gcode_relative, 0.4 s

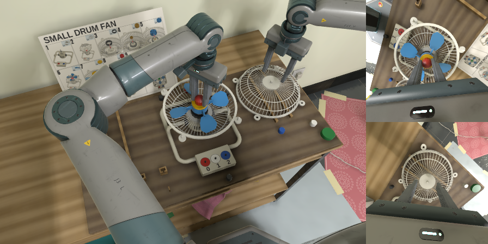R 644 -246 126, 0 0 -100, -87 -50 -1, 64. L 601 55 168, 0 1 -100, 81 59 0, 31. Base. Camera 150 250 849, 49 -15 -86, -33 -94 -2

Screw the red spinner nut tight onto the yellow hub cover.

T1 G91 G1 X-2.0 Y0.3 Z-10.0 A0.0 B0.0 C0.0 S24.4
T2 G91 G1 X0.0 Y0.0 Z0.0 A0.0 B0.0 C0.6 S41.6
